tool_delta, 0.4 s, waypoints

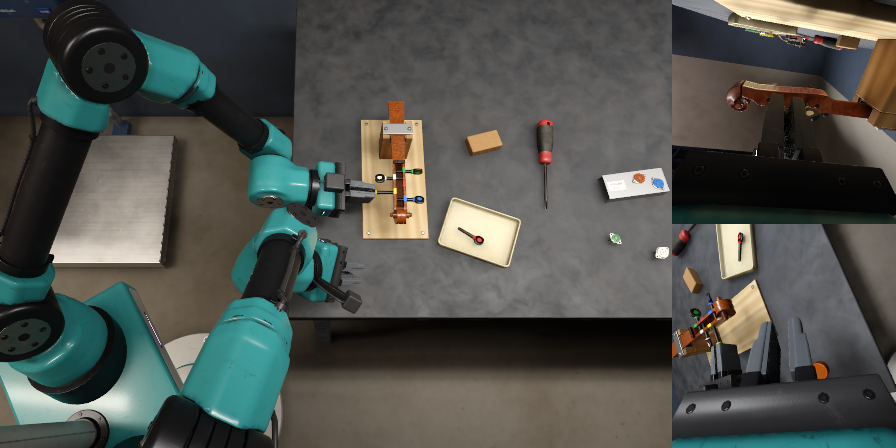R 29 890 217, 70 70 15, -24 42 -87, 12. L 63 951 387, 97 25 0, 1 -3 100, 6. Camera 1041, 0 95 32, 100 0 0

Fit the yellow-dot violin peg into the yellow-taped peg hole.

R500500500 L497501510494500524494
